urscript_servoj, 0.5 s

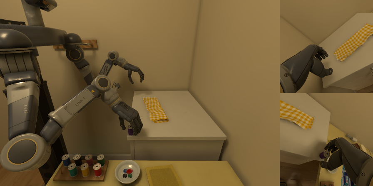R joints 53 48 -86 117 18 -94 61, 456 -173 134, -1 0 -100, 97 -22 -1, 46, tips 15 17 124, 21 77 126, 4 78 125, -13 78 122, -28 80 109. L joints 21 23 -13 126 11 -98 -2, 471 230 230, 21 0 -98, -98 3 -21, 46, tips 15 -16 124, 21 -77 125, 4 -77 125, -13 -77 121, -27 -79 109. Torso joints 560. Camera 518 -667 516, -3 92 -39, 100 2 -2
servoj([0.9282, 0.8326, -1.5062, 2.0393, 0.3173, -1.6399, 1.0615]) # right
rq_move(133) # right
set_thumb([0.015, 0.017, 0.124]) # right
set_index([0.021, 0.077, 0.126]) # right
set_middle([0.004, 0.078, 0.125]) # right
set_ring([-0.013, 0.078, 0.122]) # right
set_little([-0.028, 0.080, 0.109]) # right
servoj([0.3623, 0.3997, -0.2248, 2.1914, 0.1921, -1.7175, -0.0279]) # left
rq_move(134) # left
set_thumb([0.015, -0.016, 0.124]) # left
set_index([0.021, -0.077, 0.125]) # left
set_middle([0.004, -0.077, 0.125]) # left
set_ring([-0.013, -0.077, 0.121]) # left
set_little([-0.027, -0.079, 0.109]) # left
set_torso([0.560])

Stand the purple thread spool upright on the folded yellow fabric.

servoj([0.9289, 0.8317, -1.5069, 2.0391, 0.3167, -1.6390, 1.0618]) # right
rq_move(162) # right
set_thumb([0.015, 0.022, 0.124]) # right
set_index([0.021, 0.070, 0.126]) # right
set_middle([0.004, 0.073, 0.125]) # right
set_ring([-0.013, 0.071, 0.122]) # right
set_little([-0.028, 0.075, 0.109]) # right
set_ring([-0.013, -0.077, 0.122]) # left
